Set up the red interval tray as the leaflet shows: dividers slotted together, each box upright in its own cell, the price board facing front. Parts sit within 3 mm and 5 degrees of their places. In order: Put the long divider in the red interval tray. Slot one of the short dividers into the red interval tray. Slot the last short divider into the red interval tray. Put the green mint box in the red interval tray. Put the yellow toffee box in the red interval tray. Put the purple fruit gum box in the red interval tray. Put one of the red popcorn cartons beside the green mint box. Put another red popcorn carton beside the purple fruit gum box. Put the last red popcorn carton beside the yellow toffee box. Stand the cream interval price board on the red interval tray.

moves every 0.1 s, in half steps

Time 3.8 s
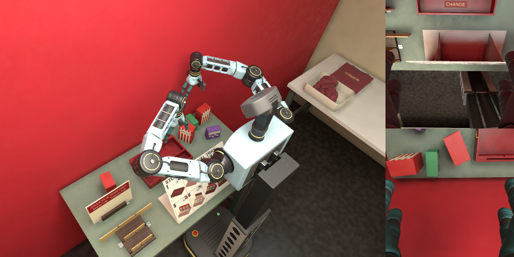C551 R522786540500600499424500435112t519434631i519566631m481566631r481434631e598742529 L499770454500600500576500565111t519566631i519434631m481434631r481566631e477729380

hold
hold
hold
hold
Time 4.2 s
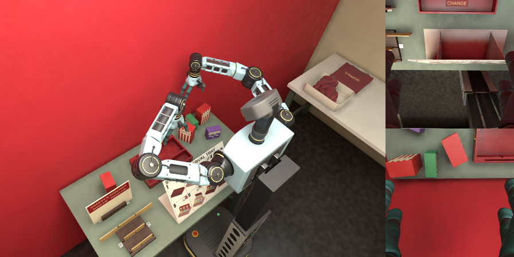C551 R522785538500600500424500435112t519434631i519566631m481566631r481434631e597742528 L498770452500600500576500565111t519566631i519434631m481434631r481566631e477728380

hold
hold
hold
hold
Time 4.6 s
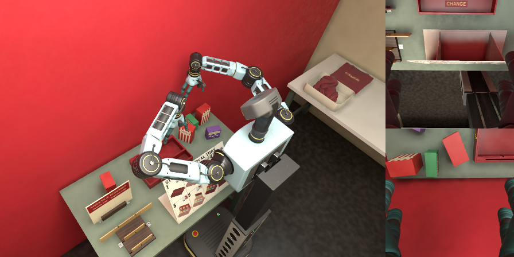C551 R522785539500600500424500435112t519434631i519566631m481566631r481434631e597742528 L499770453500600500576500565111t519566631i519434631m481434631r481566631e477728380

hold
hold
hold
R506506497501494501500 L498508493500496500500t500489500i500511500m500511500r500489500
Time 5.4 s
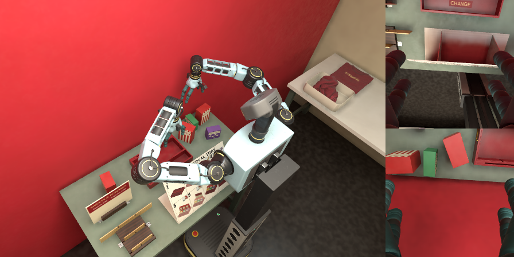C551 R522788538499600501429500429112t519434631i519566631m481566631r481434631e599744530 L496774450500600500571500570091t519554631i519446631m481446631r481554631e476732376

R515546487503458506500 L465566450500466500500t500488500i500511500m500511500r500489500
R515548487503458506500 L462572447499464501500t500488500i500512500m500512500r500488500
R517550485503458506500 L462574445499464501500t500488500i500511500m500511500r500488500
R517550485502458504500 L462574445499462501500t500488500i500511500m500511500r500488500
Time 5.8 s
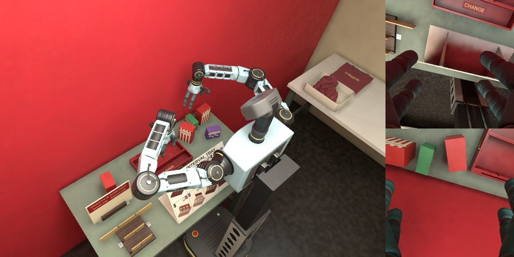C551 R524796536496600503448500415112t519434631i519566631m481566631r481434631e604748532 L490785442501600500557499582063t519539631i519459631m481459631r481541631e477742365

R517550485502458504500 L462574445499462501500t500488500i500512500m500512500r500488500
R515550487500458506500 L462574445499462501500t500488500i500512500m500512500r500488500
R515550487502458507500 L460574446499462501500t500495500i500512500m500512500r500488500
R515550487502458507500 L460574446499462501500t500495500i500506500m500506500r500494500
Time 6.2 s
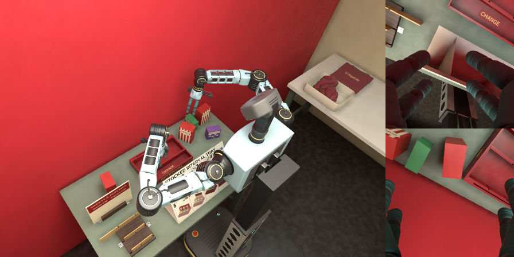C551 R526806534492600502473500404112t519434631i519566631m481566631r481434631e608752534 L482800431501600500534499594033t519523631i519474631m481474631r481526631e481752355

R517548488500458506500 L460572446500464503500i500505500m500505500r500495500
R515550487500458506500 L459572445500464503500t500493499i500508498m500508498r500492498
R517548488500458506500 L460574443499462501500t500499500i500502500m500502500r500498500e537538461
R517550485499458507500 L459574445499462501500
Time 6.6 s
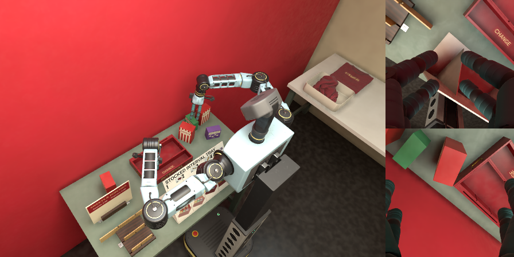C551 R528815531488599500498500400112t519434631i519566631m481566631r481434631e611756535 L474813422501600500513500599022t519519631i519481631m481481631r481519631e488759347

R517550488499458507500 L459574445499462501500
R515550487499456507500 L460574446500462503500i500499500m500499500
R515550487499458507500 L459574445499462501500
R515550487497458506500 L459574445499462501500e519500482
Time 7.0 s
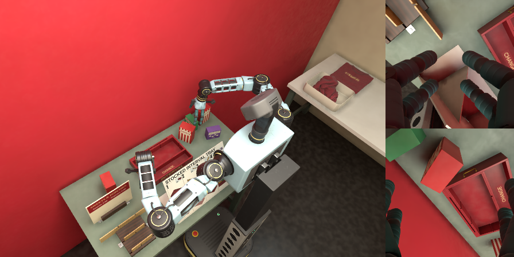C551 R530823529485599496523500403112t519434631i519566631m481566631r481434631e615760536 L467825413501600500491500600025t519521631i519479631m481479631r481521631e493763341

R515550487497458506500 L459574445499462501500e512490487
R515550490497458506500 L459572445500462503500e508488491
R517550488497458506500 L459572445500464503500e503490497
R514546488497460506500 L459572445500464503500e497486500
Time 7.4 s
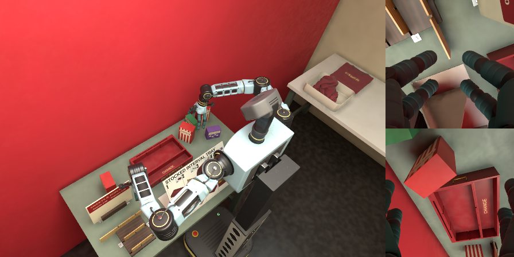C551 R532832527484598491546500411112t519434631i519566631m481566631r481434631e617765536 L460838404501600500470500595025t519521631i519479631m481479631r481521631e495762339

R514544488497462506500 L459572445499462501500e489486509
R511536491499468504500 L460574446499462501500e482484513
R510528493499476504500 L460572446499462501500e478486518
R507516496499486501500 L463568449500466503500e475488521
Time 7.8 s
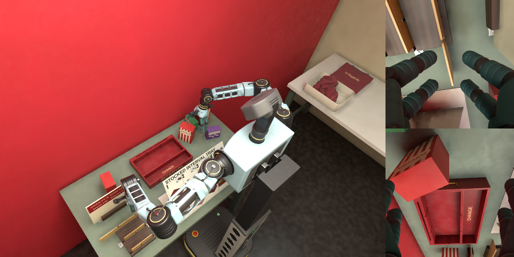C551 R534838525483598487563500422112t519434631i519566631m481566631r481434631e618768535 L452851395501600500449501586025t519521631i519479631m481479631r481521631e493759341

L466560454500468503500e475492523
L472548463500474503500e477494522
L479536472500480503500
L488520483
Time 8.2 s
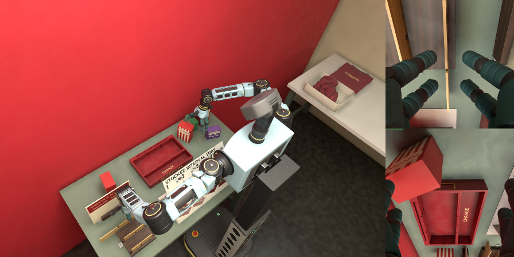C551 R534839525484598486565500424112t519434631i519566631m481566631r481434631e618768535 L447860388501600500436500577025t519521631i519479631m481479631r481521631e489758345

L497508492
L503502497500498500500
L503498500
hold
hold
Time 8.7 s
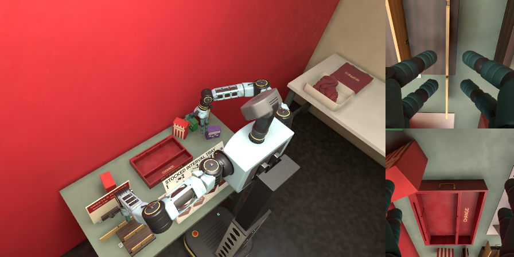C551 R534839525484598486565500424112t519434631i519566631m481566631r481434631e618768535 L446862387501600500434500575025t519521631i519479631m481479631r481521631e489758345

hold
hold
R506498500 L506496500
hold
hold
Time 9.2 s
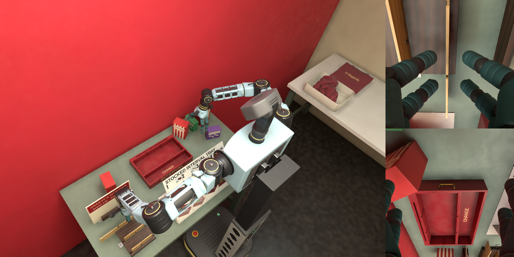C551 R534839525484598486565500424112t519434631i519566631m481566631r481434631e618768535 L446861387500600500434500575025t519521631i519479631m481479631r481521631e489758345

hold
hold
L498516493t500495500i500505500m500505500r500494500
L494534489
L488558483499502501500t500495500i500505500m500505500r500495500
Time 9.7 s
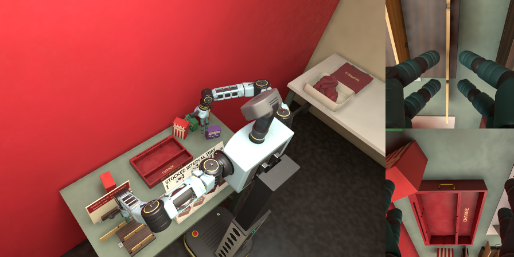C551 R534839525484598486565500424112t519434631i519566631m481566631r481434631e618768535 L446865386501600500434500575018t519517631i519483631m481483631r481516631e488759346

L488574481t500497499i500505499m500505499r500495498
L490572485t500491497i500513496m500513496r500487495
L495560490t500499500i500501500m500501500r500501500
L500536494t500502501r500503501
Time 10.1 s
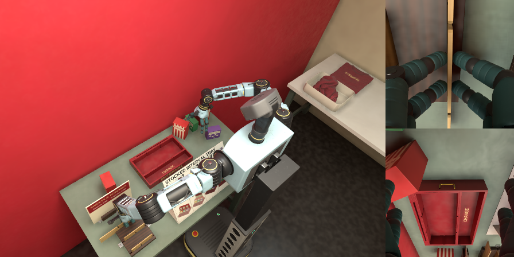C551 R534839525484598486565500424112t519434631i519566631m481566631r481434631e618768535 L444877384501600499435501576006t519512630i519489630m481489630r481511629e482761354

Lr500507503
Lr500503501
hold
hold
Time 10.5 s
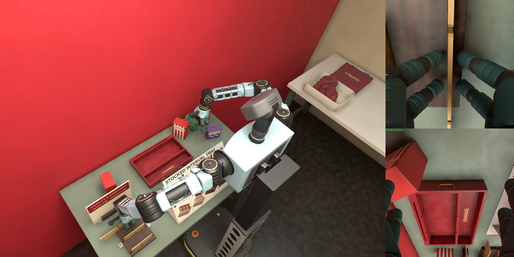C551 R534839525484598486565500424112t519434631i519566631m481566631r481434631e618768535 L444878383500600499435500576013t519515631i519486631m481486631r481515631e481762356

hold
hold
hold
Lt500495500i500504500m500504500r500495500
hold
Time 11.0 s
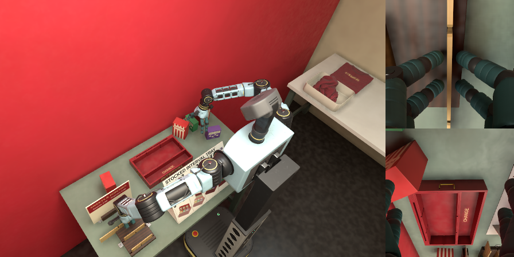C551 R534839525484598486565500424112t519434631i519566631m481566631r481434631e618768535 L444878384500600499435500576009t519513631i519487631m481487631r481513631e481762356

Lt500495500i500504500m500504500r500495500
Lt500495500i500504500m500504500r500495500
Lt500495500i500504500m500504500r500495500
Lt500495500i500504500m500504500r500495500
